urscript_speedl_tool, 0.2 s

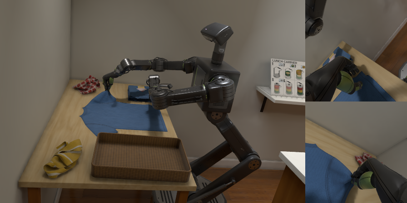R -221 644 1704, -5 100 5, -96 -6 26, 0, tips 15 39 126, 22 50 126, 3 48 124, -13 47 121, -28 49 109. L 109 687 1667, 0 100 3, -19 3 -98, 28, tips 15 -25 125, 21 -68 126, 4 -67 125, -13 -68 122, -28 -70 109. Base. Camera 722, 5 38 93, 99 -13 0

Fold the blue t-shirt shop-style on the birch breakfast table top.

speedl(in_tool([0.000, 0.000, 0.000, 0.00, 0.00, 0.00]), a=5) # right
rq_move(255) # right
set_thumb([0.000, 0.000, 0.000]) # right
set_index([0.000, 0.000, 0.000]) # right
set_middle([0.000, 0.000, 0.000]) # right
set_ring([0.000, 0.000, 0.000]) # right
set_little([0.000, 0.000, 0.000]) # right
speedl(in_tool([0.005, 0.002, 0.043, 0.00, 0.00, 0.00]), a=5) # left
rq_move(182) # left
set_thumb([0.000, 0.000, 0.000]) # left
set_index([0.000, 0.000, 0.000]) # left
set_middle([0.000, 0.000, 0.000]) # left
set_ring([0.000, 0.000, 0.000]) # left
set_little([0.000, 0.000, 0.000]) # left
set_base([0.000, 0.000, 0.00])
